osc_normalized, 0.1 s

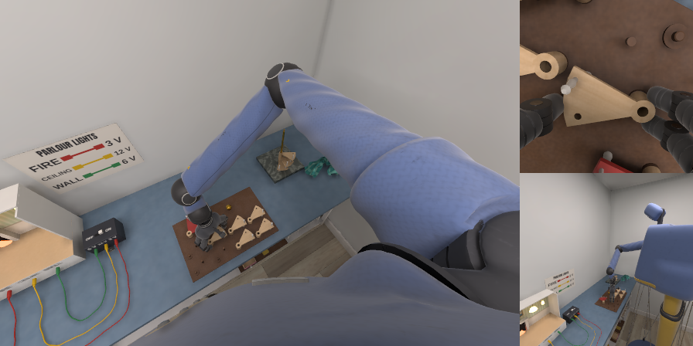R 465 97 40, 2 -4 -100, -62 78 -4, 79, tips 0 -53 177, 15 50 178, -15 48 178. Base. Head -14 54. Camera 128 -20 933, 56 -14 -82, -25 -97 0

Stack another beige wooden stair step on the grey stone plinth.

[0.000, 0.000, 0.000, 0.000, 0.000, 0.000, 0.18, 0.000, 0.045, 0.000, 0.000, -0.028, 0.000, 0.000, -0.028, 0.000, 0.000, 0.000, 0.000, 0.000, 0.000]
